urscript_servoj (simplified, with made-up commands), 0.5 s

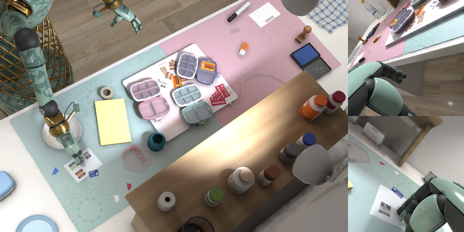R joints 147 35 -44 92 -27 19 34, 393 -561 11, 34 -18 -93, 54 -77 34, 0, tips 18 37 68, 14 42 105, 5 37 62. L joints 130 2 58 98 89 58 -85, 427 -19 23, 0 0 -100, -100 0 0, 81, tips 13 10 103, 18 -89 104, 3 -89 105. Torso joints 448. Camera 534 -1010 1363, 9 44 -89, 97 15 17
right: servoj([2.5640, 0.6182, -0.7698, 1.6040, -0.4706, 0.3272, 0.5870])
right: rq_move(255)
right: set_thumb([0.018, 0.037, 0.068])
right: set_index([0.014, 0.042, 0.105])
right: set_middle([0.005, 0.037, 0.062])
left: servoj([2.2738, 0.0428, 1.0171, 1.7049, 1.5529, 1.0174, -1.4894])
left: rq_move(0)
left: set_thumb([0.013, 0.010, 0.103])
left: set_index([0.018, -0.089, 0.104])
left: set_middle([0.003, -0.089, 0.105])
set_torso([0.448])

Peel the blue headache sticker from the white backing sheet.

right: servoj([2.5892, 0.5524, -0.8141, 1.7486, -0.4321, 0.4123, 0.5759])
right: set_thumb([0.018, 0.038, 0.068])
right: set_index([0.014, 0.041, 0.104])
left: servoj([2.2721, 0.0400, 1.0176, 1.7001, 1.5544, 1.0180, -1.4919])
